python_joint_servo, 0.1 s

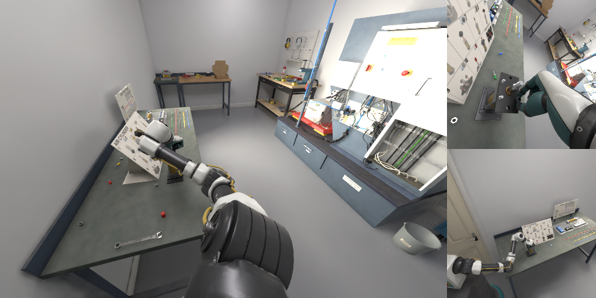R joints 25 49 87 9 -100 66, 434 -626 1036, 0 -3 -100, 17 -98 3, 1, tips 9 35 124, 18 58 126, 7 44 69, -10 42 61, -21 41 56. Torso joints 391. Base. Head -74 35. Camera 21 -92 1510, 21 -79 -58, -96 -27 1
arm.servo_j([0.445, 0.857, 1.513, 0.165, -1.747, 1.154])
arm.gripper.move(0.001)
arm.move_thumb(0.009, 0.035, 0.124)
arm.move_index(0.018, 0.058, 0.126)
arm.move_middle(0.007, 0.044, 0.069)
arm.move_ring(-0.010, 0.042, 0.061)
arm.move_little(-0.021, 0.041, 0.056)
torso.move(0.391)
base.move(0.000, 0.000, 0.000)
head.move(-1.300, 0.608)

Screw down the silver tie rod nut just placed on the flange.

arm.servo_j([0.447, 0.855, 1.512, 0.163, -1.747, 1.154])
arm.gripper.move(0.007)
arm.move_thumb(0.012, 0.030, 0.124)
arm.move_index(0.019, 0.061, 0.126)
arm.move_middle(0.007, 0.044, 0.068)
arm.move_ring(-0.010, 0.042, 0.062)
arm.move_little(-0.022, 0.041, 0.055)
head.move(-1.299, 0.608)
